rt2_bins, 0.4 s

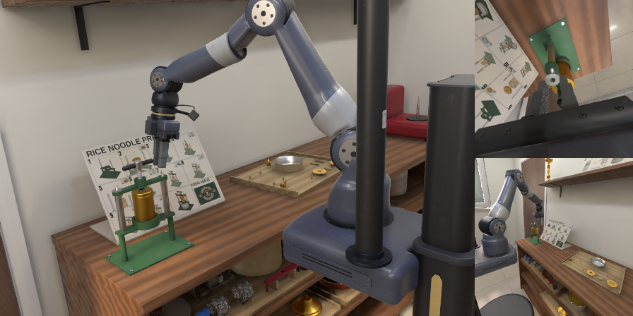R 533 239 248, 3 21 -98, -99 14 -1, 22. Base. Camera -471 857 597, 71 -64 -29, -68 -73 -7

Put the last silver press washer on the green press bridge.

0 127 129 125 128 129 128 226 128 128 128
